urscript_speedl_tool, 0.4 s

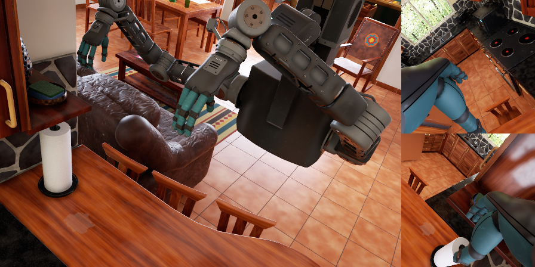R -276 545 1153, -1 100 0, -36 0 -93, 72, tips 15 4 125, 21 90 126, 4 90 125, -13 91 122. L 58 377 616, 0 100 0, 59 0 81, 96, tips 15 12 123, 21 -106 124, 4 -106 125, -13 -107 122. Base. Camera 1144, 10 56 82, 98 -18 0

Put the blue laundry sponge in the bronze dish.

speedl(in_tool([0.002, -0.004, 0.001, 0.00, 0.00, 0.00]), a=5) # right
rq_move(64) # right
set_thumb([0.000, 0.000, 0.000]) # right
set_index([0.000, 0.000, 0.000]) # right
set_middle([0.000, 0.000, 0.000]) # right
set_ring([0.000, 0.000, 0.000]) # right
speedl(in_tool([0.000, 0.000, 0.000, 0.00, 0.00, 0.00]), a=5) # left
rq_move(0) # left
set_thumb([0.000, 0.000, 0.000]) # left
set_index([0.000, 0.000, 0.000]) # left
set_middle([0.000, 0.000, 0.000]) # left
set_ring([0.000, 0.000, 0.000]) # left
set_base([0.000, 0.000, 0.000])
